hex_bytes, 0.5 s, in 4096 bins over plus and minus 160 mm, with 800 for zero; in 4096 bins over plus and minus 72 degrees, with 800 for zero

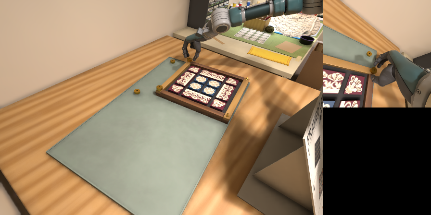R 155 459 894, -1 100 3, -68 -3 73, 31, tips 15 24 124, 24 70 126, 7 70 126, -10 40 63, -22 40 57. Base. Camera 522, 2 66 75, 100 -3 0

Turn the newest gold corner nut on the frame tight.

7E38097F77F58274E2ABE8008008008008008008008008008017F880D7F980380F800800800
